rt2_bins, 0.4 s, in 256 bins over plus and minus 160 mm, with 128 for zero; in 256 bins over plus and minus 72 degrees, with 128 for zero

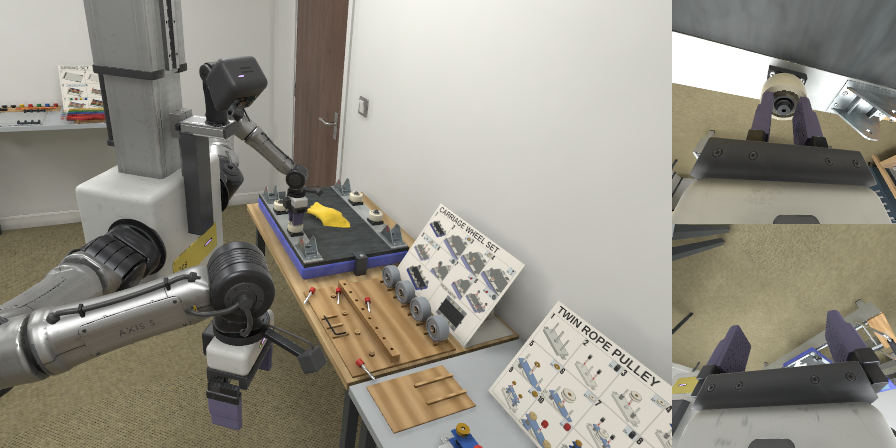R 406 -448 437, 0 0 -100, 0 -100 0, 94. L 142 630 124, 0 0 -100, 64 -77 0, 27. Base. Camera 602 -872 932, -18 87 -46, 97 23 7

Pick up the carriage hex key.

0 128 128 128 128 128 128 0 128 128 140 128 128 128 181 128 128 128
